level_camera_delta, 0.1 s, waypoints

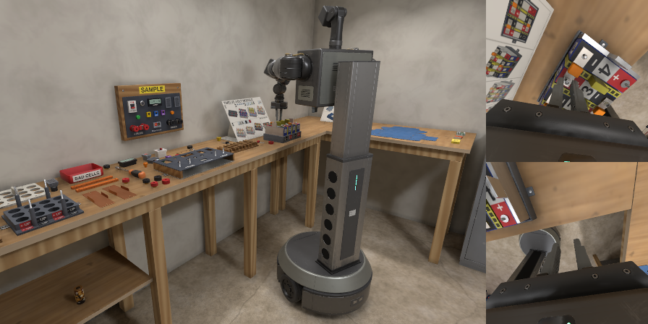R 516 288 2124, 0 100 0, 64 0 77, 27. L 255 339 2090, 0 100 0, 93 0 -36, 14. Base. Camera 1321, 0 30 95, 100 0 0

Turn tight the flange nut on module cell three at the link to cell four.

R500500499500499500500 L500500499499382500500 B500500500
